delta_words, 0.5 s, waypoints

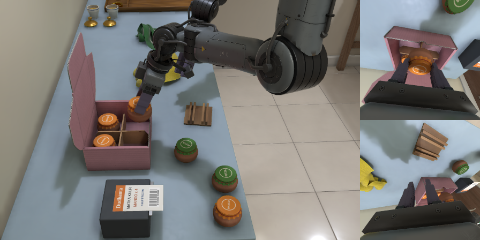R 13 615 1001, -32 87 -36, 49 -18 -85, 30. L -102 596 807, -39 92 -1, 2 -1 -100, 55. Base. Camera 754, 1 63 77, 100 -1 0

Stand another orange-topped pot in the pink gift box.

R right 0 L left 21 up 2 away 46 cw 8 close 5 B500500500
